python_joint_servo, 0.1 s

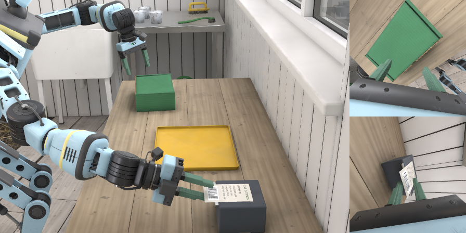R joints 77 69 -44 38 147 -24 -163, 606 -804 84, 92 -22 -31, 30 -8 95, 28. L joints 130 20 -90 91 86 -87 3, 568 52 147, 21 -2 -98, -91 -38 -18, 83. Torso joints 330. Base. Camera 350 -1670 669, 19 90 -40, 97 -22 -3
right.servo_j([1.344, 1.204, -0.773, 0.655, 2.559, -0.419, -2.847])
right.gripper.move(0.028)
left.servo_j([2.266, 0.348, -1.574, 1.586, 1.505, -1.521, 0.060])
left.gripper.move(0.083)
torso.move(0.330)
base.move(0.000, 0.000, 0.000)

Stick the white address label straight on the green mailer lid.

right.servo_j([1.344, 1.206, -0.775, 0.658, 2.559, -0.415, -2.846])
